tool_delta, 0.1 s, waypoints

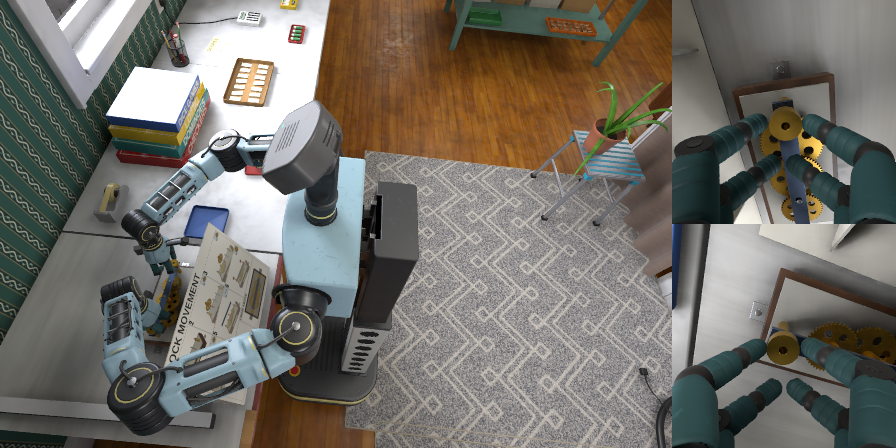R -438 1072 500, 0 100 0, 25 0 -97, 27, tips 18 -21 131, 19 22 131, -19 10 127, -19 -9 127. L -432 1073 319, 0 100 0, -97 0 24, 27, tips 19 22 131, 19 -21 132, -19 -10 127, -19 10 127. Base. Camera 1166, 6 85 53, 100 -7 0

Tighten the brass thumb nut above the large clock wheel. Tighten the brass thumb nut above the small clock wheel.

R504510501499500424502t500499500i500500500m500504501r500496501 L503511500500500424503t500501500i500498500m500498500r500502500 B501500500
